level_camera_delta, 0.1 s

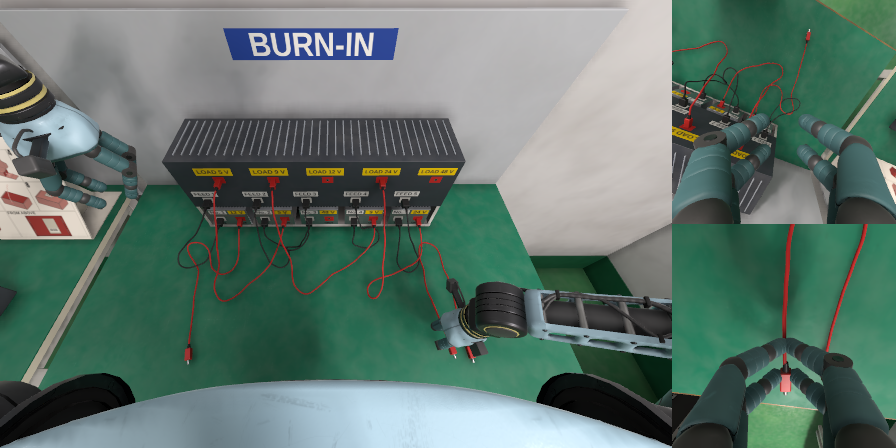R 254 624 107, 0 100 0, 98 0 18, 0, tips 19 -2 130, 19 6 131, -19 13 131, -19 -9 130. L -349 302 266, 0 100 0, -91 0 -42, 28, tips 18 22 131, 19 -22 131, -19 -22 131, -19 22 131. Base. Head 0 57. Camera 686, 0 84 55, 100 0 0

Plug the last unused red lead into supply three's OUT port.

R443477518499459500500t500538464i500451436m500449441r500548440 L500500501500500500501i500500500m500500500r500500500 B500500500
